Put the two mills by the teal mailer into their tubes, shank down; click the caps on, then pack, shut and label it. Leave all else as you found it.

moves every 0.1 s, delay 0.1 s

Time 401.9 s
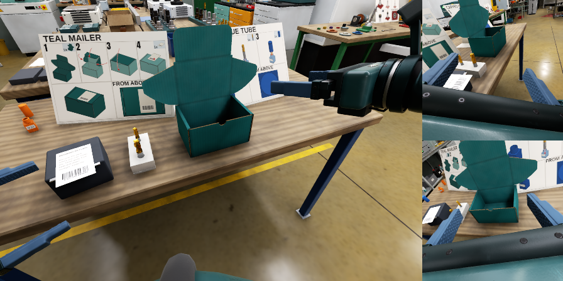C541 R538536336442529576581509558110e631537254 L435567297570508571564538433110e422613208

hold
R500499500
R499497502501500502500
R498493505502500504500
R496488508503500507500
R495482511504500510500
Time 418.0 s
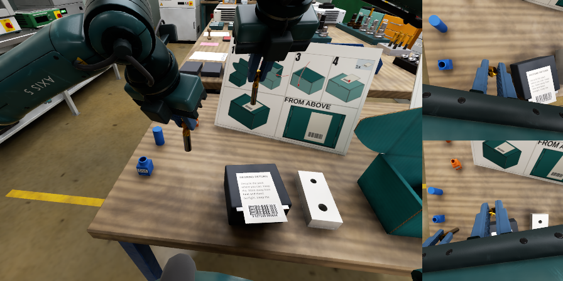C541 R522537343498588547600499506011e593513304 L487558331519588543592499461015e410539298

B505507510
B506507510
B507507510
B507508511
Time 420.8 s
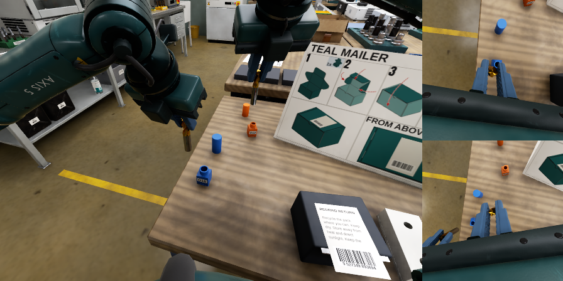C541 R522537343498588547600499506011e593513304 L487558331519588543592500461015e409539298

hold
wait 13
R503503506 L505500493500501500500
R506508513 L510504487
R510516523 L513519486500501501500
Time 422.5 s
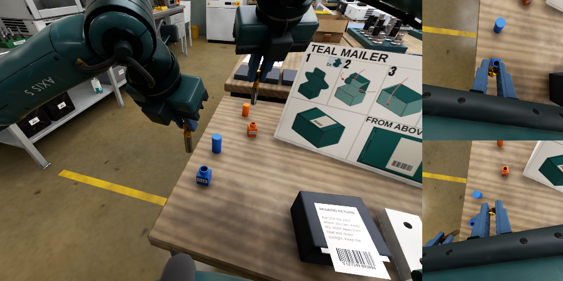C541 R523538345498588547600499506011e593514304 L488558329519588543592499460015e409539298

R513522529500499500500 L512533490500501501500
R515529534 L508534496500501500500
R515533533 L505523501
R514537531 L502512502
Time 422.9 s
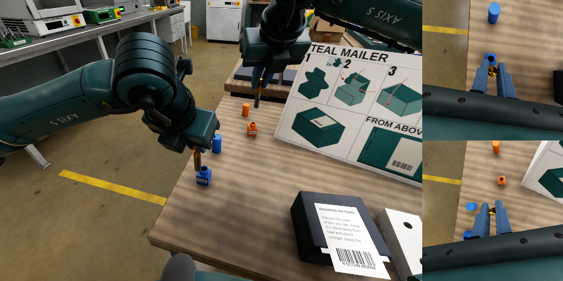C541 R528548357497588547600499507011e596520305 L492570326519588543591500459015e411545299

R512539528500499501500
R511539526
R509535522
R505528516
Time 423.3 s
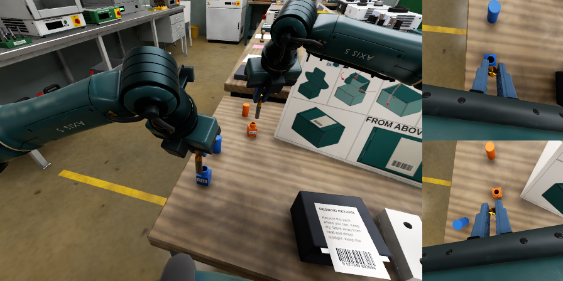C541 R533564369496589546600500508011e598529305 L493572327519588543591500459015e411547298

R502519509
R500510504
hold
hold
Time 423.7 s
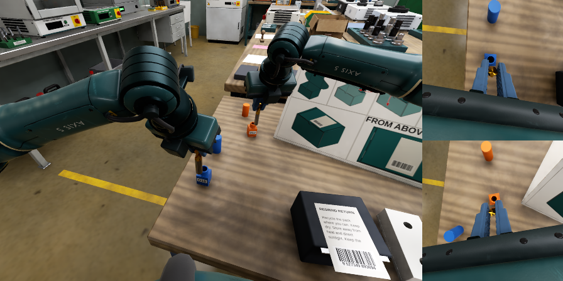C541 R534572373496588547600500508011e598533306 L493572327519588543591500459015e411547298

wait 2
R499501506 L502501505
R499502511 L505502510
R499504514 L506503512
R499504513 L505503511
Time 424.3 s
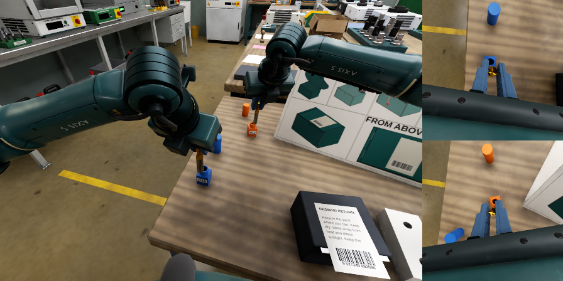C541 R534572375496588546600500508011e597533307 L494573329519588543591500459015e412547299

R499505508e495499503 L503505507
R500507503 L501507503
R500507500 L500507500
R500507500 L500507499
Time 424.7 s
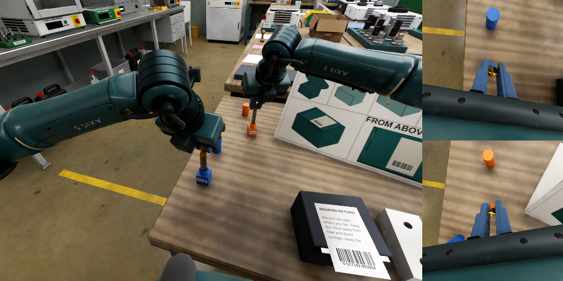C541 R534574379496588546600500508011e595533308 L495575332519588543591500459015e414548299

R500504500
L500501500
R500500499
hold
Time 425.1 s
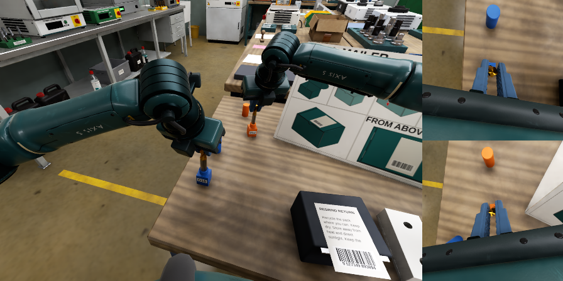C541 R533576379496588547600500508011e595534308 L495577332519588543591500459015e413549299

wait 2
R500504500 L500504500
R500510500 L500509500
R500515500 L500514500
R501516500 L500516500
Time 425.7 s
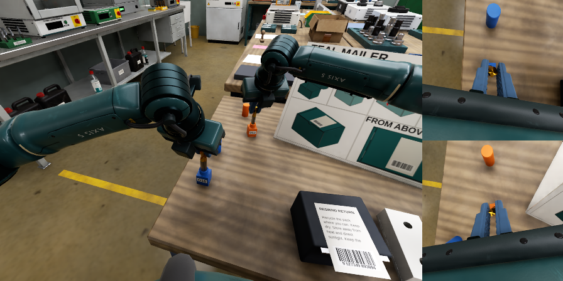C541 R533579379496588546600500508011e595535308 L495579332519588543591500459015e413550299

R500515500 L500515499
R500513499500500500519 L500512499500500500519
L500507500
R500502500
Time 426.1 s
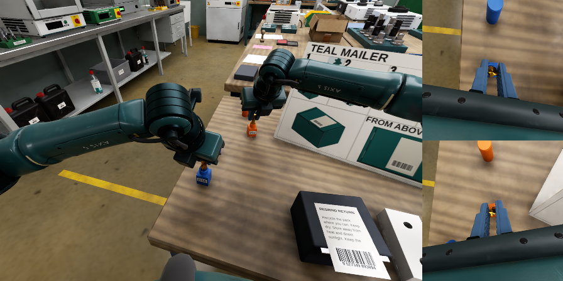C541 R534585379496588547600500507020e595538308 L495586332519588543591500459025e413554298

hold
hold
hold
R500493498 L499493498
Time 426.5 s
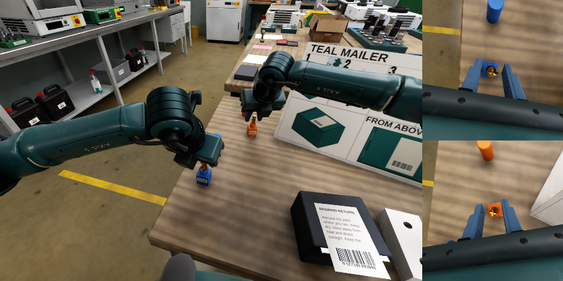C541 R534585379496588547600500507030e595538308 L495586332519588543591500459034e413554298

R500485499500500500504 L499485499500500500504
R500476507500502500500 L501477507500501500500
R499474519500504499509 L505474518499503500509
R498481533500507499500 L509481532499504500500
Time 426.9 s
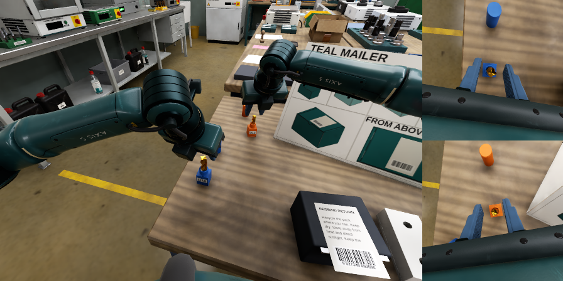C541 R534578381497588547600500506038e595536309 L495579334520588543591500458043e413551299

R497492543499509500506 L511492541499504500506
R497505544499509500500 L512505542499504500500
R498514539500508500503 L511513538500503500503
R499515529501506500500 L508515529500502500500
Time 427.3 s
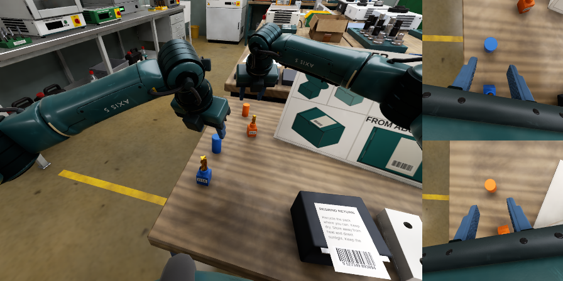C541 R532577398503589545600500494050e581534315 L500577350522589540588500453055e420547301

R499511520501504500500 L505511520500502500500
R499506510 L502506510
hold
hold
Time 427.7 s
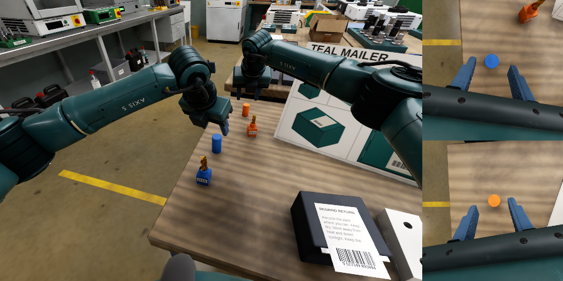C541 R532581405505589545599500489050e571537318 L502581357522589539587500451055e425549302

hold
R501506505500500500496 L502507504500500500496
R502513510500500500494 L504514507500500500494
R502522510 L505523508
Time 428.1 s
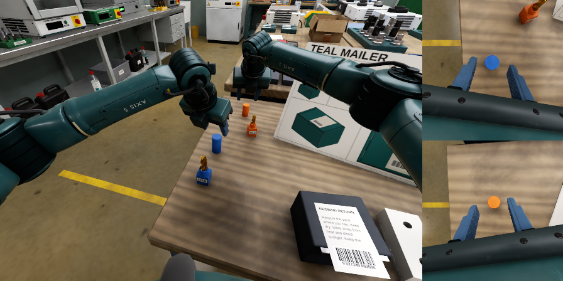C541 R532582406505589545599500489045e571537318 L502583358522589539587500451049e425549303

R502527508 L504527507
R501526505 L503525504
R500521502 L501520502
R500511500 L500511500
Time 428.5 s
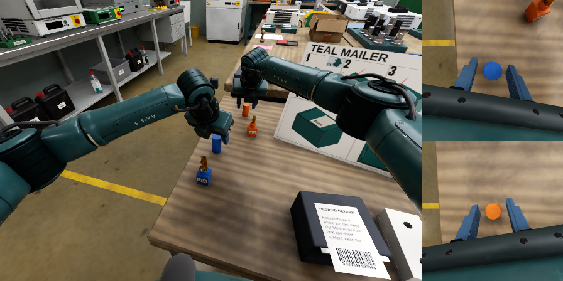C541 R533592409505589545599500489044e567542319 L504593360522589539587500451049e427554302

hold
hold
R500500500500500500460 L500500500500500500460
R500500500500500500460 L500500500500500500460
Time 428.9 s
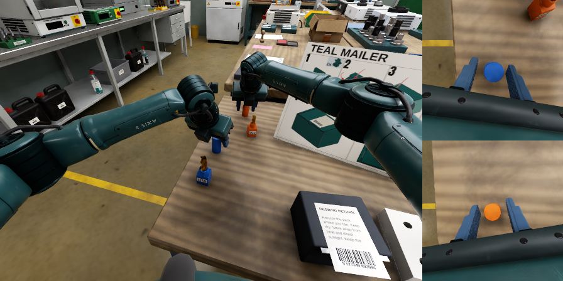C541 R533594409505589545599500489044e567543319 L503595360522589539587500451048e427555302

R500500500500500500460 L500500500500500500460
L500500500500500500466
hold
hold
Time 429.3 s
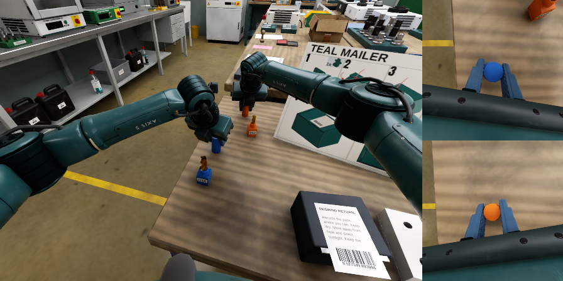C541 R533594409505589545599500489024e567543319 L503595360522589539587500451028e427555302

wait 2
R500491500 L500492500
R500481500 L500483499
R500467498 L500470498
R500460495500498500500 L499462496
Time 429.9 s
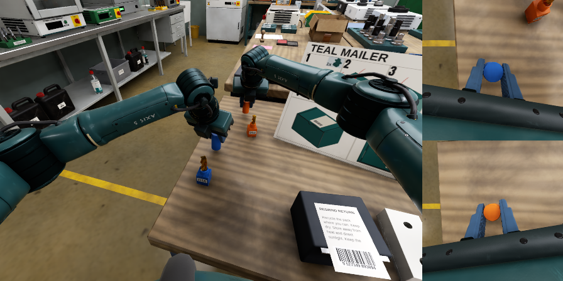C541 R533589409505589545599500489024e567542319 L503590360522589539587500451028e427553302

R501456486500494500500 L496458489500502500500
R502460476499489500500 L493459481500503500500
R503467466499485500500e541484487 L489464471500504500500
R503475460499483500500e543487484 L487470463500505500500
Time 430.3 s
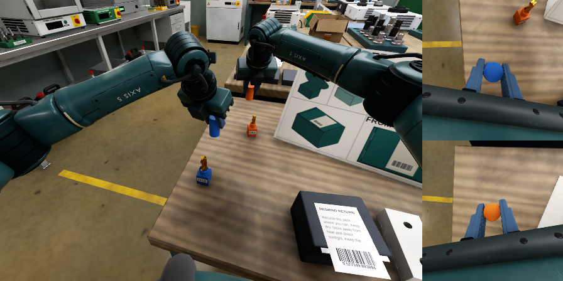C541 R534572402500589546600500500024e575534317 L502573354524589539586500448028e425546303

R503486457499482500500 L485479458500506500500
R502494458499481500500 L484487456500507501500
R502503459499481500500 L485499457499506501500
R502510461499483500500 L487509461499505500500
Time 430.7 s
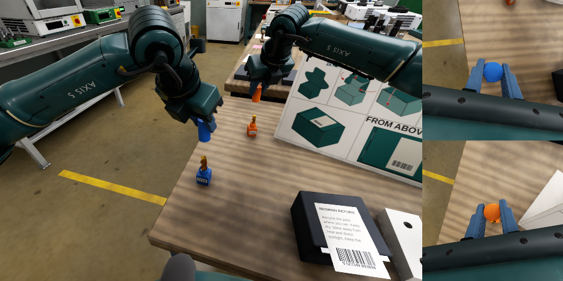C541 R535566384489589545597499526024e592531309 L495565337527589538581501441028e414543300

R500516475499488501500 L493515476499504500500
R498518491499493501500 L499516492
R498513499 L501512500
hold
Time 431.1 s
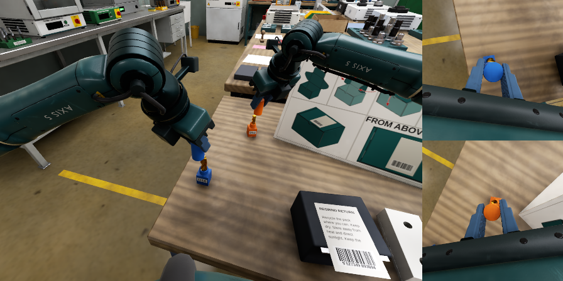C541 R534572376481589542592500540024e601534304 L493570328528589535578500437028e408546297

hold
R497502505 L504502505
R495505509 L507505510
R496512508 L506513509
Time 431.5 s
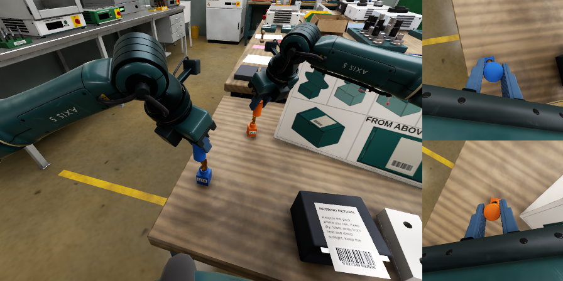C541 R534573377481589542592500540024e600535305 L494571330528589535578500437028e409547297

R498517505 L503520504
R499519502 L501523501
R500517500 L500521500
R500513500 L500516500
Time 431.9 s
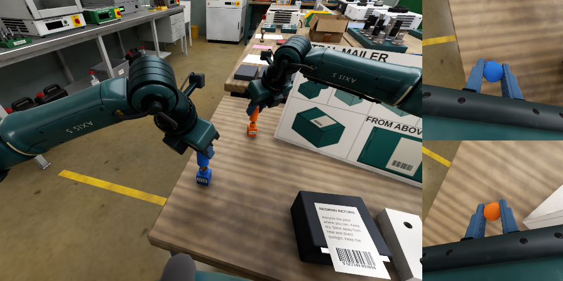C541 R533579379481589542592500540024e598538306 L495579331528589535578500437028e410550297

R500511500 L500511500
R500508500 L500509500
R500506499 L500507500
R500504500 L500504500
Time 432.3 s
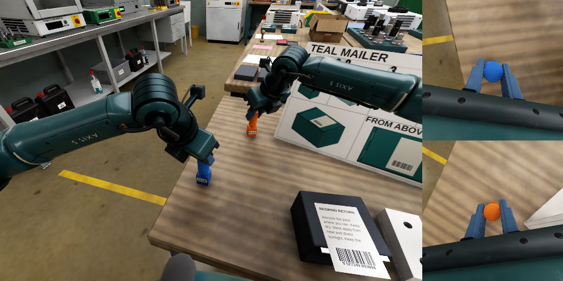C541 R533584379481589542592500540024e599539306 L495584331528589535578500437028e409554297

R500502500
hold
hold
R500503500 L500503500
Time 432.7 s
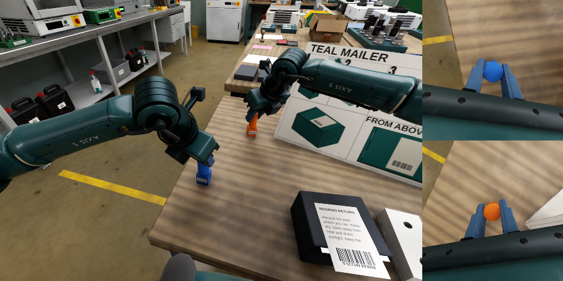C541 R533584379481589542592500540024e599540306 L495585331528589535578500437028e409554296

R500506500 L500506501
R500507500 L500508501
R500508500 L499508500
R500511500 L499510500
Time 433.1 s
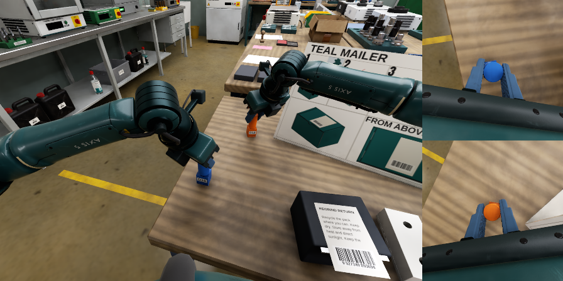C541 R533585379481589543592500540024e599541306 L495586332529589536578500437028e409555297

R500513500499499499500 L499512501
R500513500 L500512501
hold
hold
R500506500 L499504501
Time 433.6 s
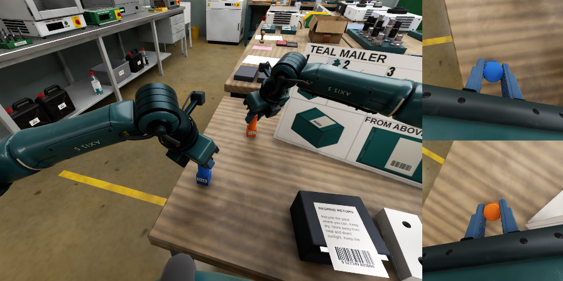C540 R533586379481588543591500541024e599541307 L495587332529589536578500437028e409556297

R500497500 L499496500
R500486499 L498485500
R499473497499499500500 L494474498500502500500
R494462490500494500500 L480473495501507500500
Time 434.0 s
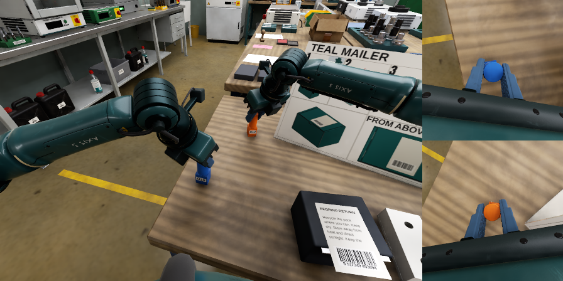C541 R533583378482589542591500541024e599540306 L495584331528589535578500437028e409554296

R489458483500490500500e503482497 L464477494501511500500
R486455477500487500500e502480497 L455480492500513500500
R485454475500485500500e501481497 L453482491500514500500
R485454474500484500500e499482498 L451483491500515500500
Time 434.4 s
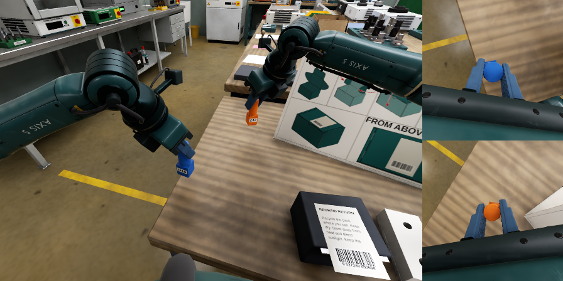C541 R529567372477589539585500552024e600533305 L482575329533589531569500428028e397550290

R484455474499485500500 L452482491500515500500
R484454475499485501500 L452482491500514501500
R484454474499484501500 L451482492500514501500
R485455474500484500500 L451482492500515500500
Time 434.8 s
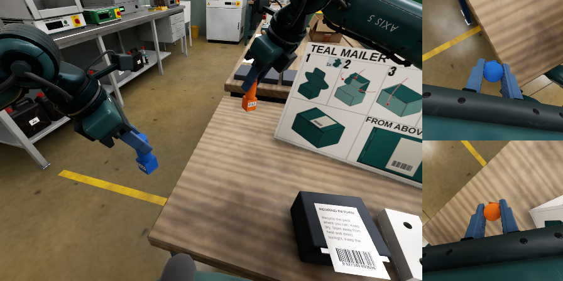C541 R523548361468589533572500570024e598526305 L462567325539589524552500415028e382548277

R485455474500485500500 L451483491500515500500
R485454474500485500500 L451482491500514500500
R485454474500485500500 L451482491500514501500
R486457475500486500500 L454483492500514501500
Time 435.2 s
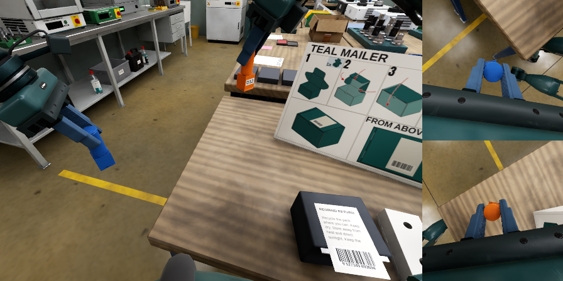C541 R516529350462589525554500584024e594518305 L441560322543589515533500406028e374546265

R487460477499487500500 L457484493500513500500
R490469482499489500500 L467487494500510500500
R493478487500492500500 L477492496500507501500
R497490494 L489496498
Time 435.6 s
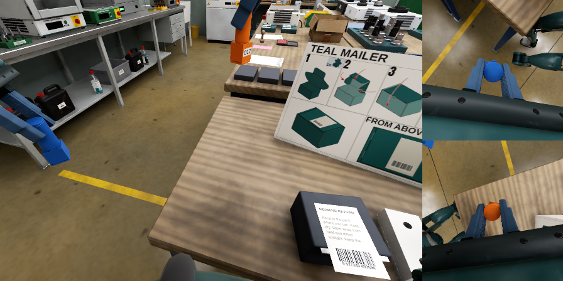C541 R511512341458589516537500593024e587510306 L423553319545589507516500401028e371544259

L497498500500501500500
hold
hold
hold
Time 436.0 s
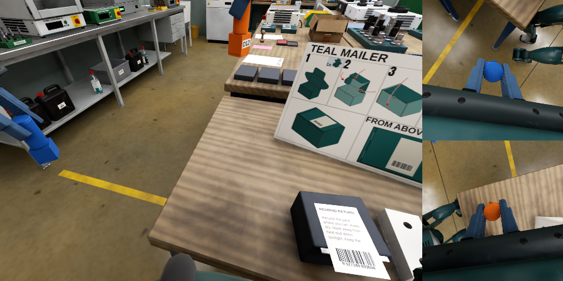C541 R510510339458589515534500594024e585509306 L421552318545589506513500401028e370544258

R500499500
B499498499
B497495498
B495492496
B494490494
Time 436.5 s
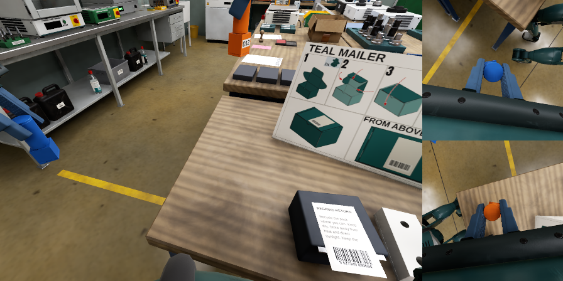C541 R510510339458589515534500594024e585509306 L421552318545589506513500401028e370544258

B493487493
B491484492
B489481490
B487479488
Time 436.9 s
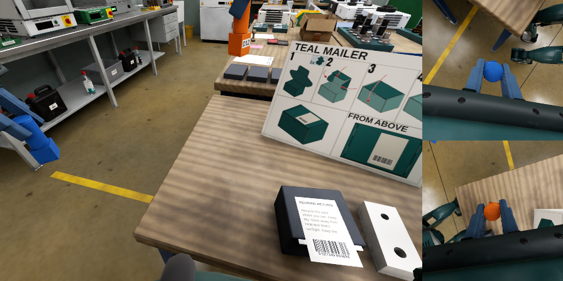C541 R510510339458589515534500594024e584509307 L421552318545589506513500401028e369544258

B486476487
B484473486
B483471485
B482469484
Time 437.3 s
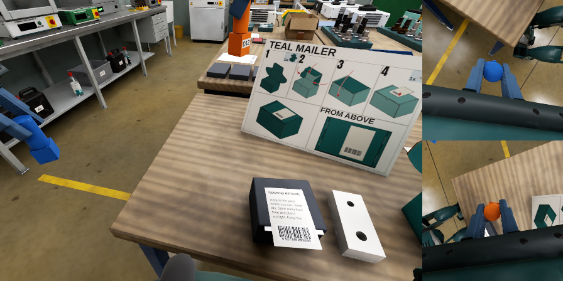C541 R510510339458589515534500594024e583509307 L421552318545589506513500401028e369544258

B481468483
B480466482
B479465481
B478464481
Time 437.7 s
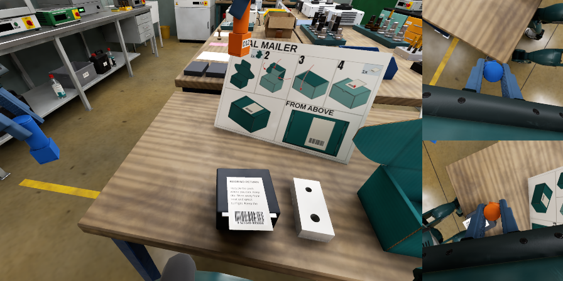C541 R510510339458589515534500594024e583509307 L421552319545589506513500401028e368544258

B477462480
B477461480
B476460479
B476460478
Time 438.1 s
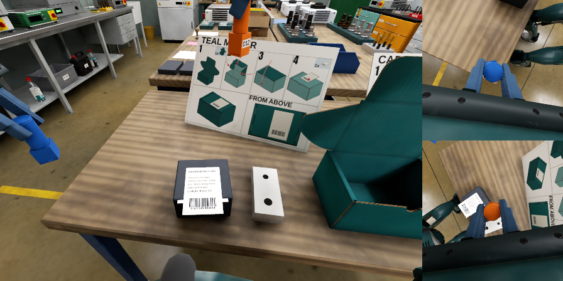C541 R510510339458589515534500594024e582509307 L421552319545589506513500401028e368544258

B475459478
B476459479
B476460479
B476460478
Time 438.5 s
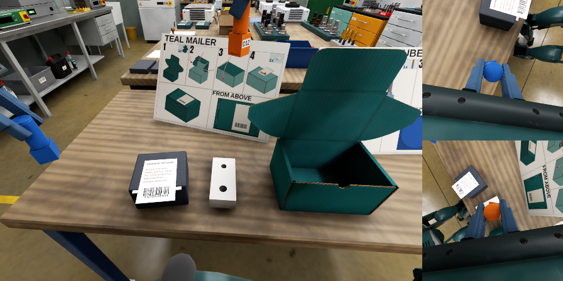C541 R510510339458589515534500594024e582509307 L421552319545589506513500401028e368544258

B476460478
B476461479
B477462480
B478463481
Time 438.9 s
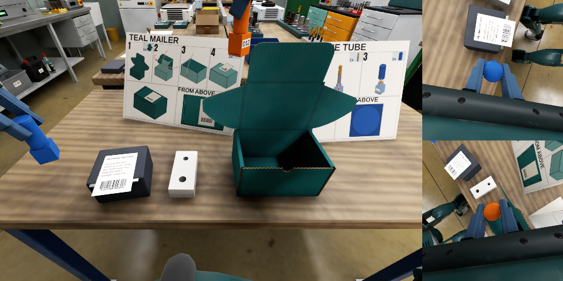C541 R510510339458589515534500594024e582509307 L421552318545589506513500401028e368544258

B479464481
B480466482
B480467483
B482470484
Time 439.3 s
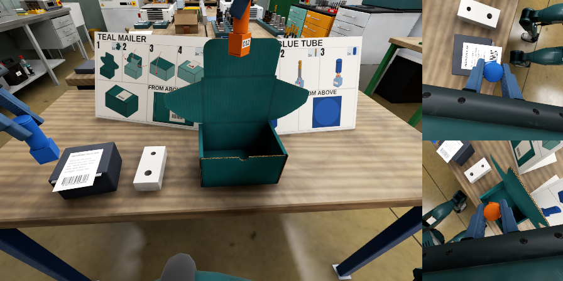C541 R510510339457589515534500594024e583509307 L421552319545589506513500401028e368544258

B483472485
R500500500 B485474486
B486475487
B487478488
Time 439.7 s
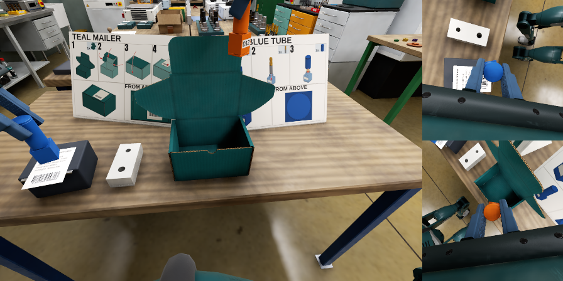C541 R510510339458589516534500594024e584509307 L421552319545589506513500401028e369544258

B488481490
B490484492
B492486493
B494489494
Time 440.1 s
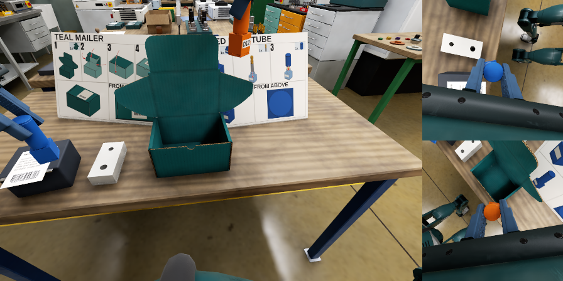C541 R510510339457589516534500594024e584509306 L421552319545589506513500401028e369544258

B496492496
B497495498
hold
hold
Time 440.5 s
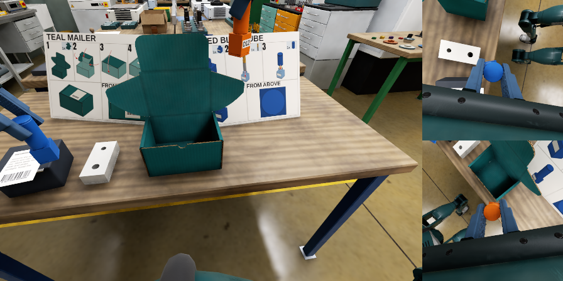C541 R510510339458589515534500594024e585509306 L421552318545589506513500401028e370544258

hold
hold
hold
R504507502500505500500 L507498504500495500500
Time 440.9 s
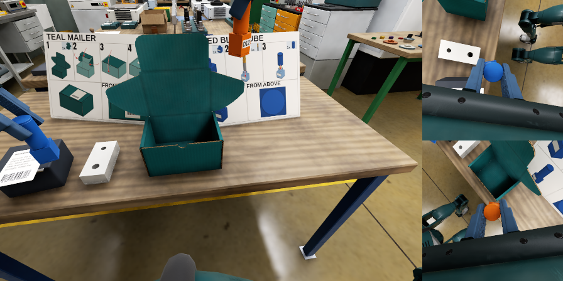C541 R510510339458589515534500594024e585509306 L421552319545589506513500401028e370544258

R508516504500510500500 L515497509500490500500
R513524506500515500500 L524495513500486500500
R515528507500517500500 L527493515500483500500
R515529508500518500500 L528493517500482500500
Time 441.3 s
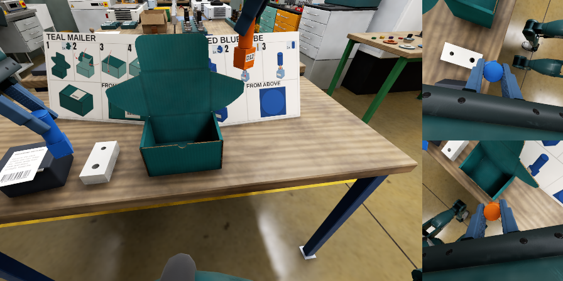C541 R514517341461589522549500587024e590511305 L428551323543589513528500404028e372544261

R516529508500519500500 L528494517500481500500
R516529507500519500500 L529495517500481500500
R516528507500519500500 L528496517501481499500
R516529507500519500500 L528497517501482499500
